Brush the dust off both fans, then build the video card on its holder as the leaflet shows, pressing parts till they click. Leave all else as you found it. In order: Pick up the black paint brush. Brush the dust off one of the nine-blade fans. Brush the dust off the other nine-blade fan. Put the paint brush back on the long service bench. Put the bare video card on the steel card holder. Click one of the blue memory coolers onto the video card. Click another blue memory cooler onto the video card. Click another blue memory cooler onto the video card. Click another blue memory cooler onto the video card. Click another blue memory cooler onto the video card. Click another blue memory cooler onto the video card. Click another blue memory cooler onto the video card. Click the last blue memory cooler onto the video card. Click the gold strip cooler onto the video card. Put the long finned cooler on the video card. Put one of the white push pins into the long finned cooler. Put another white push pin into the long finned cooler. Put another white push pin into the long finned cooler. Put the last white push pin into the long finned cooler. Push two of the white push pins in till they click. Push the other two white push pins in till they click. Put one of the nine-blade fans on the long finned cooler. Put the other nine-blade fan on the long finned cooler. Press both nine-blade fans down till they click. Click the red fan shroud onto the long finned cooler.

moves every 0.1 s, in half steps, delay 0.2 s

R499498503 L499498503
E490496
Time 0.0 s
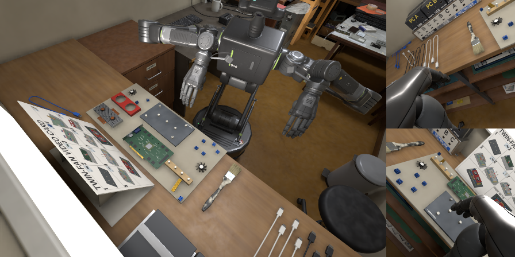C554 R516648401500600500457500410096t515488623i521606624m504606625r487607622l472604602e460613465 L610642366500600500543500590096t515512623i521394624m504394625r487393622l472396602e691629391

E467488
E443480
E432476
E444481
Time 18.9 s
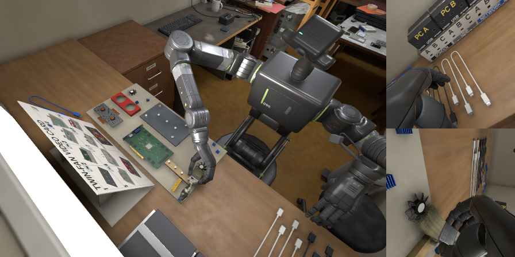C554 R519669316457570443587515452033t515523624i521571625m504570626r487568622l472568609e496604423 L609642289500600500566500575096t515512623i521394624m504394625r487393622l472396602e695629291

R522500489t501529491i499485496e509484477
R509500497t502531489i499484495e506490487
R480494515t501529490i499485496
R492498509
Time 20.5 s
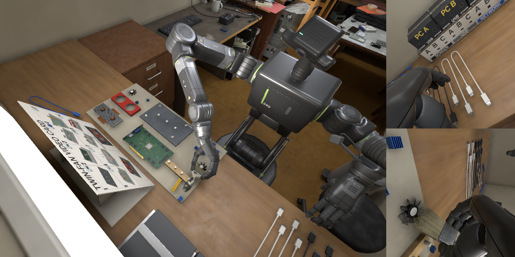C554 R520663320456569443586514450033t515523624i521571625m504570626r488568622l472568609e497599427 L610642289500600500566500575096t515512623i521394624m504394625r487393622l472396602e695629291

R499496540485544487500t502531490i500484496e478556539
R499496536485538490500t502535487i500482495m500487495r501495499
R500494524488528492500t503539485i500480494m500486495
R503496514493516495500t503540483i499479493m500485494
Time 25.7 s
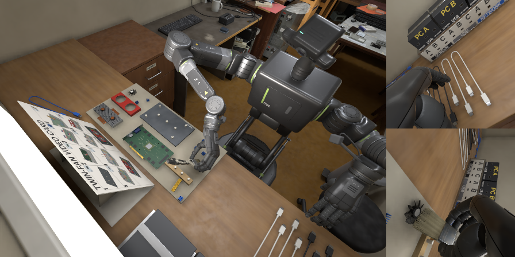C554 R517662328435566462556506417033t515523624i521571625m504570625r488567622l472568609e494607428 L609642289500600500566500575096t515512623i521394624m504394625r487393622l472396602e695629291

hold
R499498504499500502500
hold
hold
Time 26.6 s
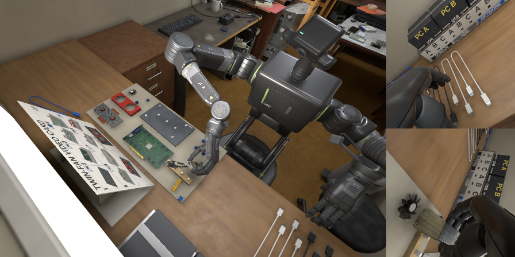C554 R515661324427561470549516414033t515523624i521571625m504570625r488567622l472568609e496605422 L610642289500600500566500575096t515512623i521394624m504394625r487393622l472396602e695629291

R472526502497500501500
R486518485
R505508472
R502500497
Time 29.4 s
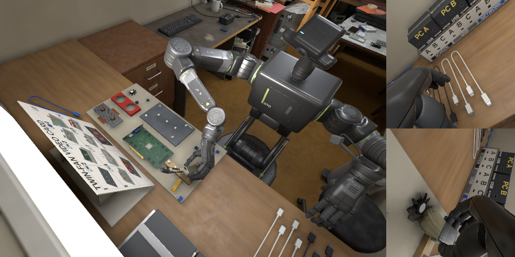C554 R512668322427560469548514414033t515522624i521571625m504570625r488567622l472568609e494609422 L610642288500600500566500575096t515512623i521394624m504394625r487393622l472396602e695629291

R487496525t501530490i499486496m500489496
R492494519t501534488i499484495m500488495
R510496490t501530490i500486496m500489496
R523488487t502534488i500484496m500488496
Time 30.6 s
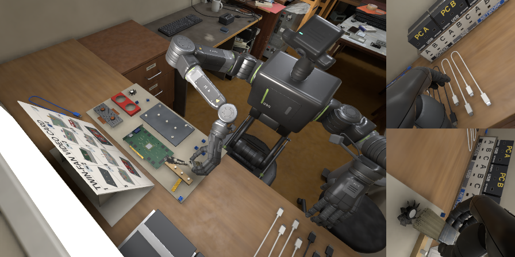C554 R516662325425563480536514408033t515522625i521571625m504570625r488567622l472568609e498604414 L609642289500600500566500575096t515512623i521394624m504394625r487393622l472396602e695629291

R511498505502536494500t503541483
R505496503499522497500t502538485i500481494m500487495r501496499
Rt500530490i500485496m500489496
Rt500529490
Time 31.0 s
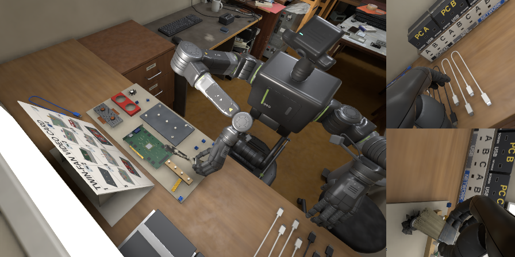C554 R520662327427568511500515401032t516523624i520571625m505570625r487567621l472568609e504602402 L610642289500600500566500575096t515512623i521394624m504394625r487393622l472396602e695629291

hold
Ri500486496r500497499
R501504503501500498500
R498516503501498496500
R492526509501498496500
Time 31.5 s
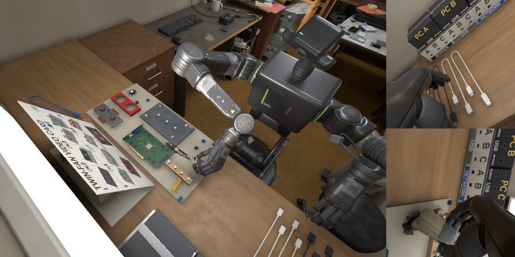C554 R520662327428568514496515401033t515522624i521571625m504570625r487567621l472568609e504602400 L609642289500600500566500575096t515512623i521394624m504394625r487393622l472396602e695629291

R480532518
R480526508
R485516480
R494504484
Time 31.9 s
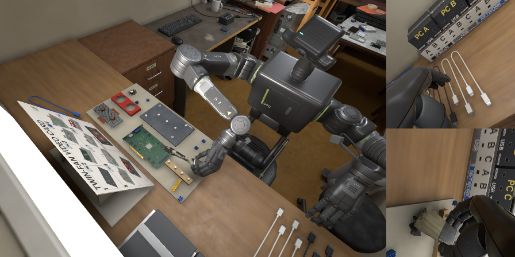C554 R519667329429569513497516401033t515523624i521571625m504570625r487567621l472568609e502605402 L610642289500600500566500575096t515512623i521394624m504394625r487393622l472396602e695629291

R502498521
R501494530t502533489i499484496m500488496r501496499e496490517
R497498491t501529491i499486497m500489496
R498500479t502533489i499484496m500488496
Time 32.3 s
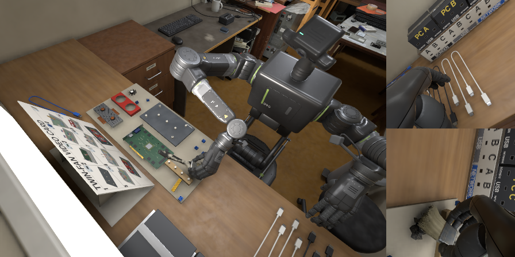C554 R517669327429569514497516401033t515523624i521571625m504570625r487567621l472568609e502607402 L610642289500600500566500575096t515512623i521394624m504394625r487393622l472396602e695629291

R503500514t501529491i500486497m501489496
R502496526t502533489i500484496m501488496
R497498491t501529491i500486496m501489496
R498500479t502533488i499483495m500488495
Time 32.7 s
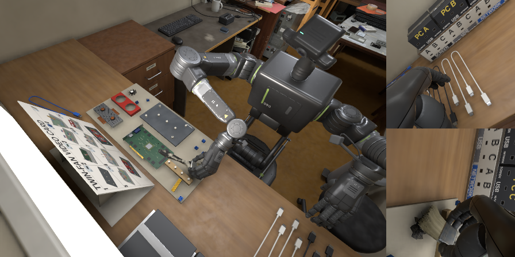C554 R517669327429569514497516401033t515523624i520571625m504570625r487567621l472568609e502606402 L610642289500600500566500575096t515512623i521394624m504394625r487393622l472396602e695629291

R503498514t501529491i499486497m500489496
Rt502533489i500484496m500488496
R498498492t501529490i500486496m500489496
R498500479t502533488i500483495m500488495
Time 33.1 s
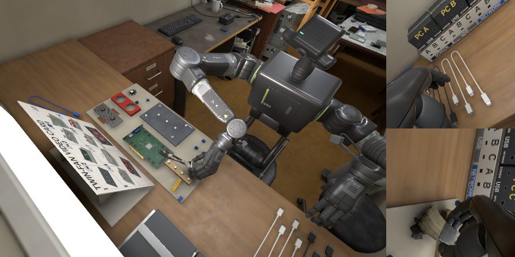C554 R517669327429569514497516401032t515523624i521570625m504570625r487567622l472568609e502607402 L610642289500600500566500575096t515512623i521394624m504394625r487393622l472396602e695629291

R501498513t501529490i499486496m500489496e498496506
R502496526t502533489i499484496m500488496e494492515
R498498492t501529491i500486497m501489497e507496490
R498500479t501533489i500484496m501488496e507504483
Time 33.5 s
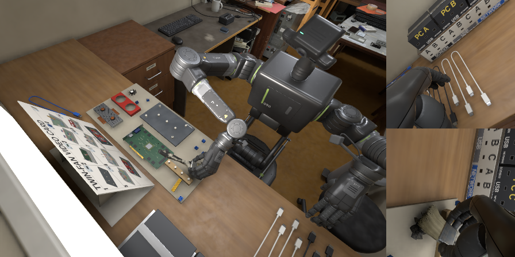C554 R517669328429569514497516401033t515523624i521571625m504570625r487567621l472568609e502607402 L610642289500600500566500575096t515512623i521394624m504394625r487393622l472396602e695629291

R501496516t501529491i500486497m501489496e497498508
R502498528t502533488i499483495m500487495
R497498491t501529491i499485497m500489496
R498502479t501533488i499483495m500487495
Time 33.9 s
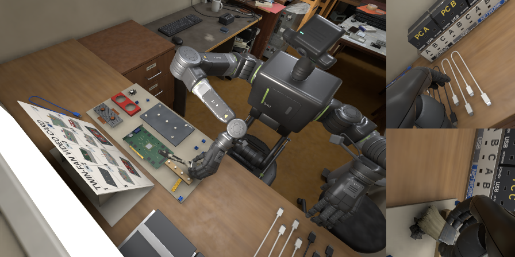C554 R517669328429569514497516401033t515523624i521571625m505570626r487568622l472568609e502606402 L610643289500600500566500575096t515512623i521394624m504394625r487393622l472396602e695629291

R503498514t501529491i500486497m500489496
R502496526t502533488i500483495m500488495
R497498491t501529491i500486496m500489496
R498500479t502533488i499483495m500488495
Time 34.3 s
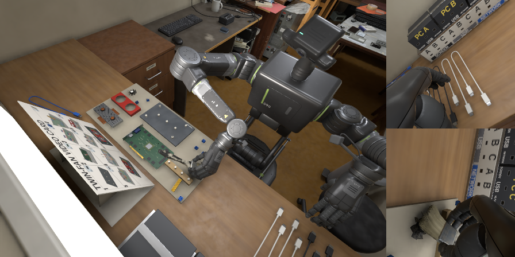C554 R517669327429569514497516401033t515523624i521571625m504570625r487568622l472568609e502606402 L610642289500600500566500575096t515512623i521394624m504394625r487393622l472396602e695629291

R503498514t501529491i499486496m500489496
R503494531t502533489i499484496m501488496
R499496502t501529491i500486497m501489496e505492496
R503492478t501533489i500483496m501488496e511494481
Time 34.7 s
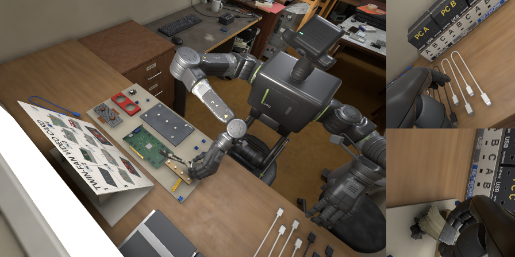C554 R517669328429569514497516401032t515523624i521571625m504570625r487567622l472568609e502607402 L610642289500600500566500575096t515512623i521394624m504394625r487393622l472396602e695629291

R517480485t501529491i500486496m500489496e512490482
R521468505t502533488i500483495m500488495e507484497
R514464512497500501500t501529491i500486496m500489496e507478505
R505474518490500500500e494488520
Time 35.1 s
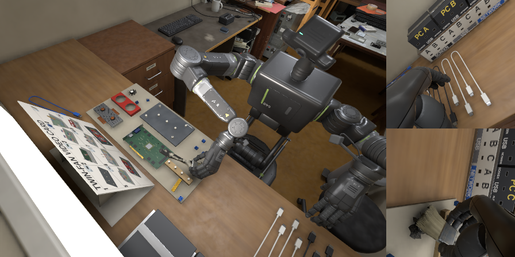C554 R518667327429569514497516401033t515523624i521571625m504570625r487567622l472568609e503605401 L610642289500600500566500575096t515512623i521394624m504394625r487393622l472396602e695629291

R502484526479500502500
R501494530474500502500
R500496529477500501500
R501498520484500501500
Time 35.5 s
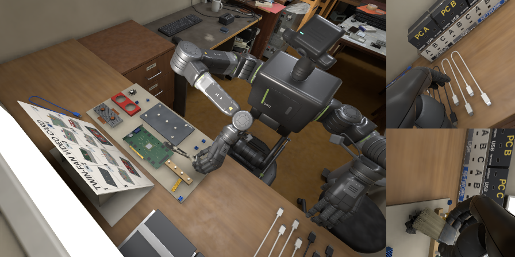C554 R520662329429570510497511401033t515522624i521571625m504570625r488567621l472568609e502603404 L610642289500600500566500575096t515512623i521394624m504394625r487393622l472396602e695629291

hold
hold
R501498503
hold
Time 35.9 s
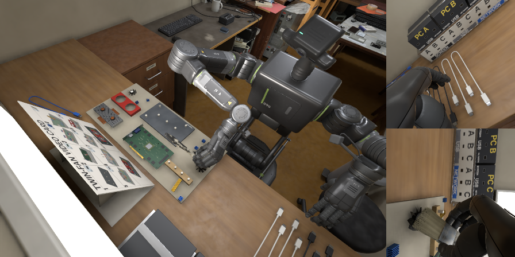C554 R520662333428570500497497400033t515522624i521570625m504570625r488567621l472568609e500605408 L610642289500600500566500575096t515512623i521394624m504394625r487393622l472396602e695629291

R499500504
R499510502501500498500
R498522503501500496500
R489530509
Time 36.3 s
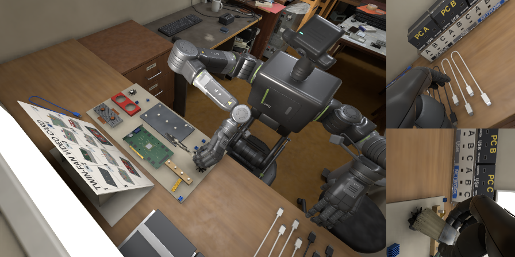C554 R520662333428570500497497400033t515522624i521570625m504570625r488567621l472568609e500605408 L610642289500600500566500575096t515512623i521394624m504394625r487393622l472396602e695629291

R480532511
R481520492
R489504473500498500500e504502488
R498498499e503494499
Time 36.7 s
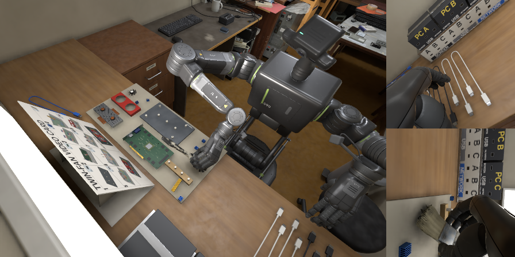C554 R519668334430571501497498400033t515522624i521570625m504570625r488567621l472568609e498608410 L610642289500600500566500575096t515512623i521394624m504394625r487393622l472396602e695629291

R503500534t502532489i499485496
R500498514t502531490i499486496
R497496476t502532489i499485496
R498498489t501530490
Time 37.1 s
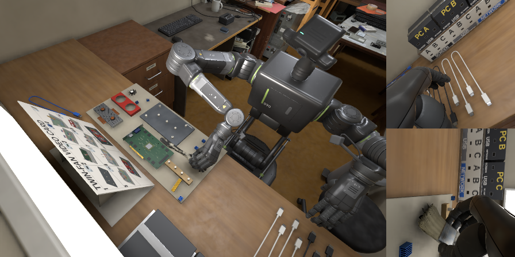C554 R518669335430571500498498400033t515522624i521570625m504570625r488567621l472568609e498608410 L610642289500600500566500575096t515512623i521394624m504394625r487393622l472396602e695629291

R503502527t502532489
R500498514t501530490
R498494479t502532489
R500498493t501530490e503496492
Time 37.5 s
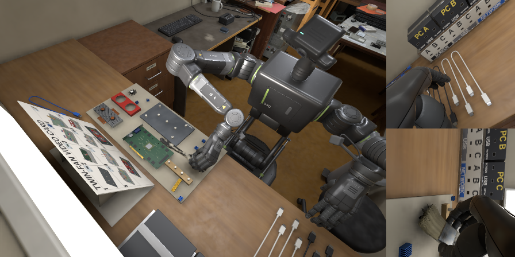C554 R517669333430571500498498400033t515522624i521570625m504570625r488567621l472568609e498609410 L610643288500600500566500575096t515512623i521394624m504394625r487393622l472396602e695629291

R503502527t502532489m501489496e495496514
R501500513t501530490e499496504
R497494476t501532489
R498496492t501530490m500489496
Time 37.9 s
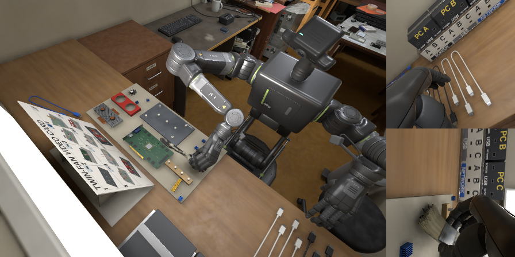C554 R518669334430571500498498400033t515522624i521570625m504570625r488567621l472568609e498609410 L610643289500600500566500575096t515512623i521394624m504394625r487393622l472396602e695629291

R502502528t502532489
R500498514t501530490
R497494476t502532489
R500498490t501530490
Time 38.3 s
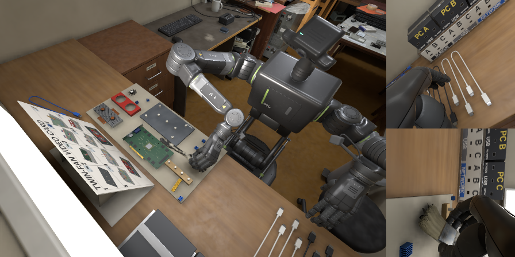C554 R517669334430571500498498400033t515522624i521570625m504570625r488567621l472568609e498609410 L610642288500600500566500575096t515512623i521394624m504394625r487393622l472396602e695629291

R503502527t502532489e494500515
R500500514t501530490e497498508
R496494478t501532489e510492482
R498498492t501530490e504500491
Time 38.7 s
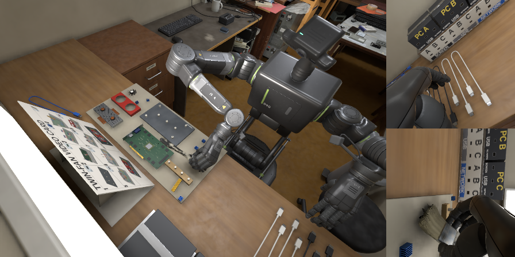C554 R518669334430571500498498400033t515522624i521571625m504570625r488567621l472568609e498609410 L610642289500600500566500575096t515512623i521394624m504394625r487393622l472396602e695629291

R503500527t502532489e494500515
R501500513t501530490e495504507
R497492476t502532490e508498481
R500498493t501530490e504500491
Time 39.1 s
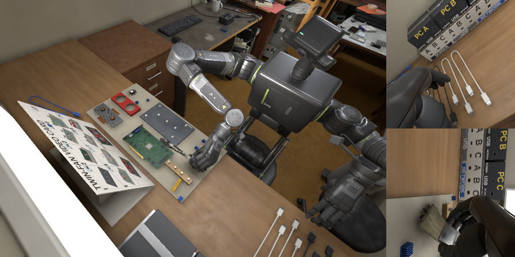C554 R517669335430571500498498400033t515522624i521570625m504570625r488567621l472568609e498609410 L610643289500600500566500575096t515512623i521394624m504394625r487393622l472396602e695629291

R504502529t502532489e493502517
R501498520t501530490e494502513
R500494486t501532489e504500488
R509482480t502536487i500483495m500487495e513488477
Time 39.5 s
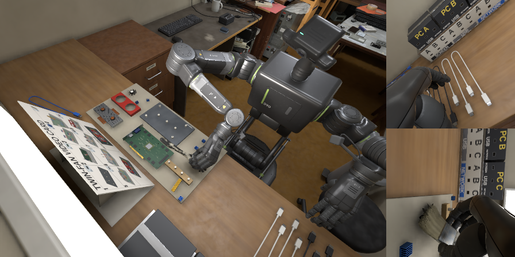C554 R518669335430571500498498400033t515522624i521570625m504570625r488567621l472568609e498609410 L610642289500600500566500575096t515512623i521394624m504394625r487393622l472396602e695629291

R522472500t501530491i500486497m500489496
R515464510502504501500
R500468507506510502500
R479478495515524506500
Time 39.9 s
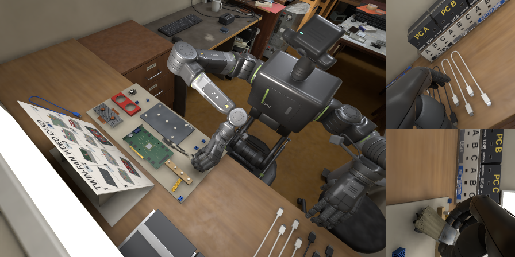C554 R520665333430571501497498400033t515522624i521571625m504570625r488567621l472568609e499607408 L610642289500600500566500575096t515512623i521394624m504394625r487393622l472396602e695629291

R468490490526536508500
R470496491527536507500t502532489i499485496
R477496494523528506500t502536487i499483495m501487495
R486496500512516504500t503539484i499480494m501486495r500495499
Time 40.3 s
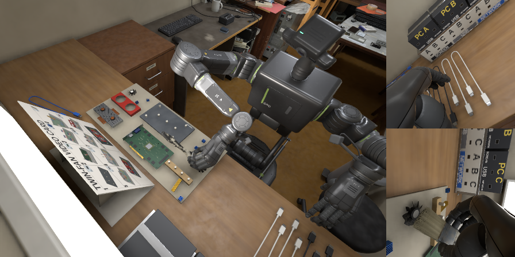C554 R516662332429567522479510403033t515522625i521571625m504570625r488567621l472568609e503603403 L609642289500600500566500575096t515512623i521394624m504394625r487393622l472396602e695629291

Rt502532489i500484496m500488496r500496499
Rt501529490i500486496m500489496
hold
hold
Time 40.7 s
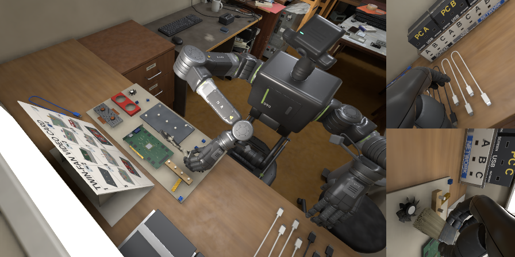C554 R513661332431564534470517406032t516523624i521571625m504570625r487567621l472568609e506603397 L610642289500600500566500575096t515512623i521394624m504394625r487393622l472396602e695629291

hold
R503508502501500506500
R501520506502500508500
R493528517e499506497
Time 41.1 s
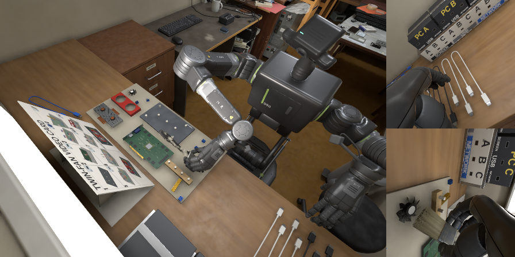C554 R513662332430563534470517406033t515523624i521571625m504570625r487567621l472568609e506603397 L610642289500600500566500575096t515512623i521394624m504394625r487393622l472396602e695629291

R481524524
R476518503t501531490i499484496m500488496
R480508479t501529491i499486497m500489496
R498500499
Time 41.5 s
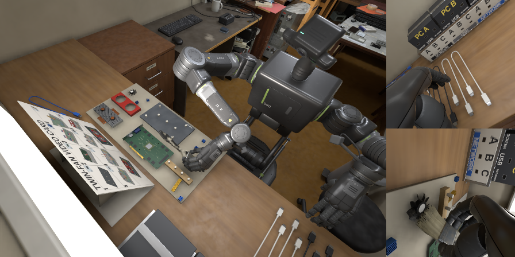C554 R511667334428561535469517406033t515523624i521571625m504570625r487567621l472568609e506604397 L610642289500600500566500575096t515512623i521394624m504394625r487393622l472396602e695629291

R513496531t501533488i500483495m500488495r501496499
R504496515t501532489i500484496m501488496
R490500479t501533488i500483495
R496500492t501532489i499484496
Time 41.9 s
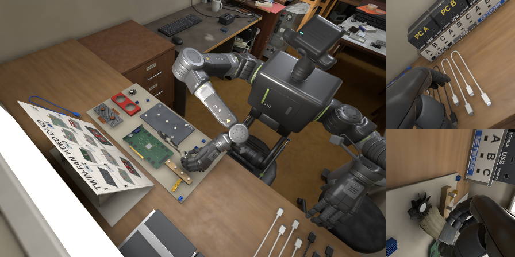C554 R511667335428561534469517406032t515523624i521571625m504570625r487567621l472568609e505605397 L610642289500600500566500575096t515512623i521394624m504394625r487393622l472396602e695629291

R509498526t501531490e500490507
R504496512t501530490i499485496e501494503
R490498479t501533488i500483495e507504486
R496498492t501532489i500484496e501504496
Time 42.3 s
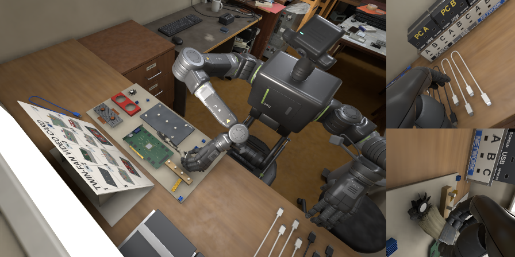C554 R511667334428561535469517406033t515523624i520571625m505570625r487567622l472568609e505605397 L609643288500600500566500575096t515512623i521394624m504394625r487393622l472396602e695629291

R511498527t501531490e496496509
R503498514t501530490i500485496
R490498479t501531490
R496500492t501530490
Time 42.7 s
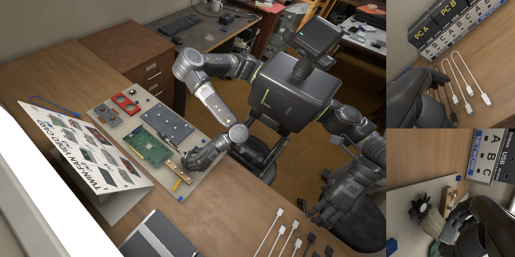C554 R511668334429561535469517406033t515523624i521571625m505570625r487567622l472568609e505605397 L609642288500600500566500575096t515512623i521394624m504394625r487393622l472396602e695629291

R511498527t501531490
R503496514t501530490
R490498479t501531490
R496500492t501530490e506498492
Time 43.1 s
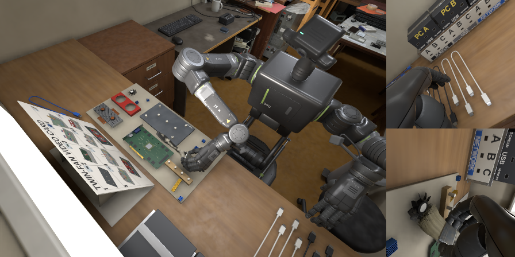C554 R511667335428561534469517406033t515523624i521571625m505570625r487567622l472568609e505605397 L609642289500600500566500575096t515512623i521394624m504394625r487393622l472396602e695629291

R511498527t502531489i499485496
R503496514t501530490
R490498479t501531490
R496500492t501530490
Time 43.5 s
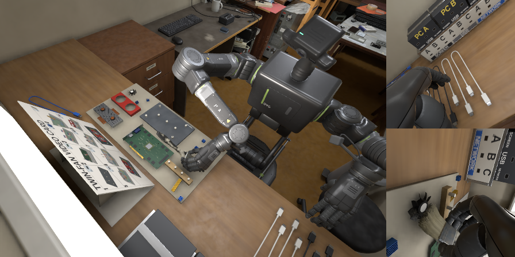C554 R511667335428561534469517406033t515523624i521571625m505570625r487567622l472568609e505605397 L610642289500600500566500575096t515512623i521394624m504394625r487393622l472396602e695629291

R509498526t502533488i499484495
R504498512t502532489i499484496
R490498479
R497498493t501530490i500485496e507500490
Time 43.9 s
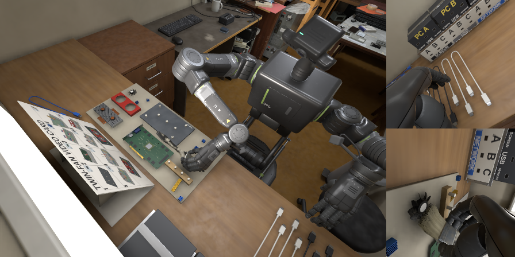C554 R511667335428561534469517406033t515523624i521571625m505570625r487567622l472568609e505605398 L609642289500600500566500575096t515512623i521394624m504394625r487393622l472396602e695629291

R511496527t501531489e499490509
R506496519t501530490
R495498487t501531489
R504490476t501530490
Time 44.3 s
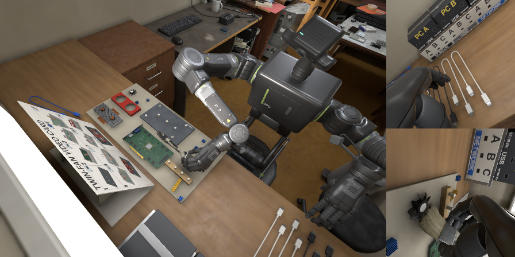C554 R511667334428561535469517406033t515523624i521571625m505570625r487567622l472568609e505605397 L609642288500600500566500575096t515512623i521394624m504394625r487393622l472396602e695629291

R521476490t501529491i499486497
R522466503497500501500
R512468511493500500500
R504480522482500498500
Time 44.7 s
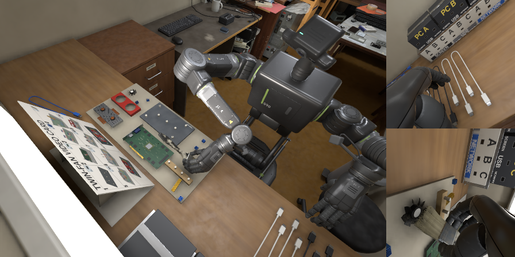C554 R512665332429561535469517406033t515523624i521571625m505570625r487567622l472568609e507604395 L609642289500600500566500575096t515512623i521394624m504394625r487393622l472396602e695629291

R501492530473500496500
R501498530472500495500
R503498524478500497500e485500529
R503498514487500498500
